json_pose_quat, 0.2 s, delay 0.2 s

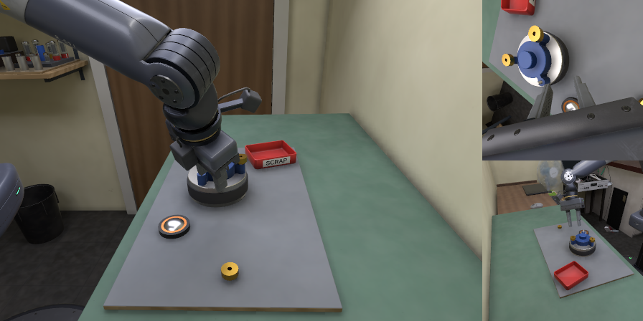R 576 -162 102, 18 42 -89, 46 -84 -30, 38. Camera 496 -612 365, 25 85 -46, 95 -30 -3
{"arm": {"position": [0.576, -0.162, 0.102], "rotation": [0.189, -0.949, -0.212, -0.138], "gripper": 0.038}}

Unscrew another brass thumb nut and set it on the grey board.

{"arm": {"position": [0.587, -0.075, 0.119], "rotation": [0.093, -0.983, -0.152, -0.033]}}
